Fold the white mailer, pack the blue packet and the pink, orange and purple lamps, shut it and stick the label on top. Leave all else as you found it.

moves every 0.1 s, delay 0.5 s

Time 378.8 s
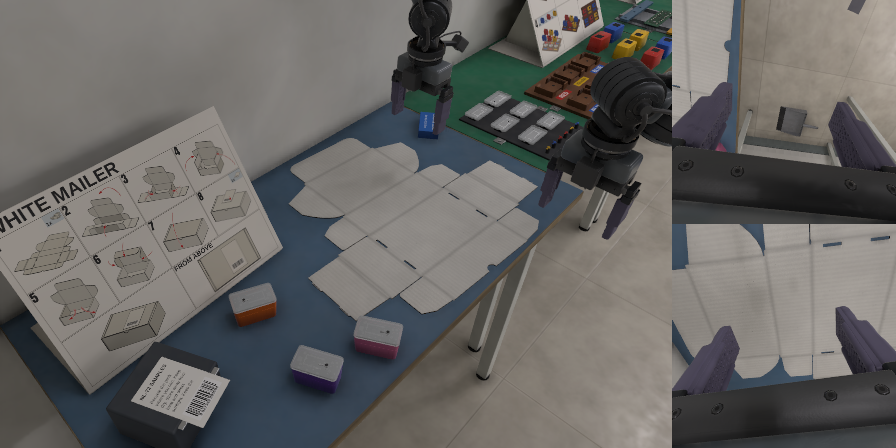C543 R542647485500600500572500430094e551549552 L594642407500600500572500430094e680614416

hold
R512506500500502500500
R531515499500504500500
R544520498500505500500
R546521497500506500500
R544521497500507500500
R545521498500506500500
R545521497500506500500
R544522494500506500500
R543522489500506500500
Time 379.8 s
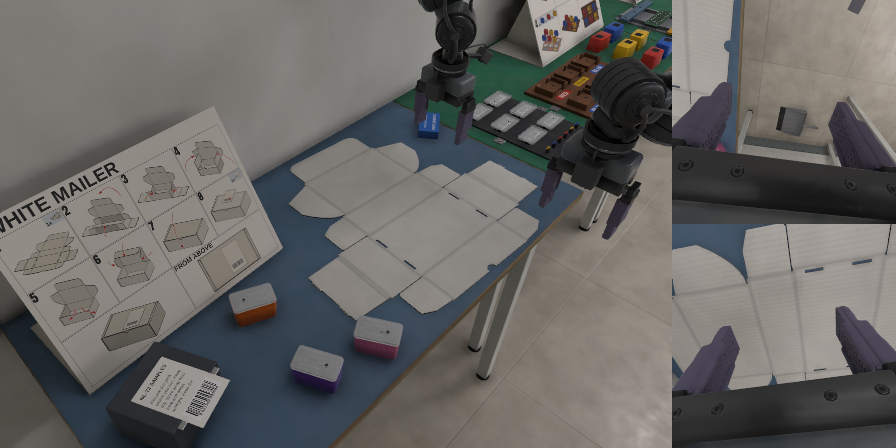C543 R556654485500600500567500426094e552553552 L595642407500600500572500430094e680614416

R541522484500506500500
R538522478500506500500
R535522473500506500500
R533522470499506500500
R531521468499507500500e518534468
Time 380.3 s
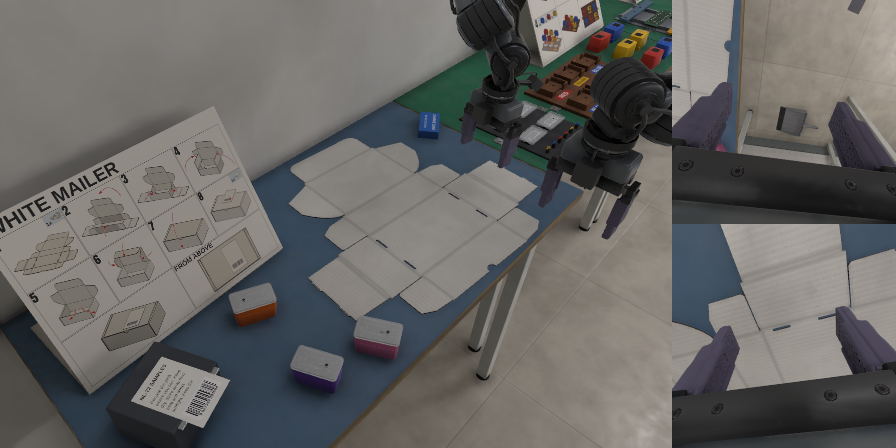C543 R581666482500600500558501418094e555568548 L594642407500600500572500430094e680613416

R530521467500507500500
R529520466500506500500
R530520467500505500500
R530521467500505500500e530524473
R530521467500506500500e538524480
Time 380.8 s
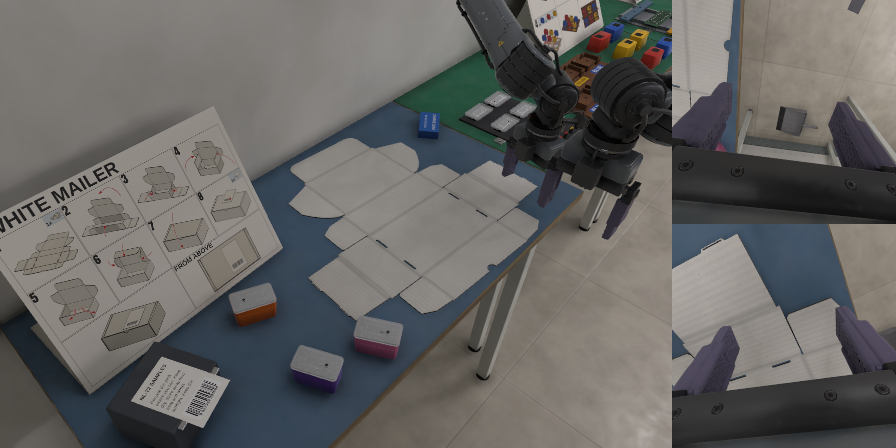C543 R601678468500600500547500412094e564590535 L594642407500600500572500430094e680613416

R530520467500507500500e536520480
R499500499500499500500
R499500500
hold
hold
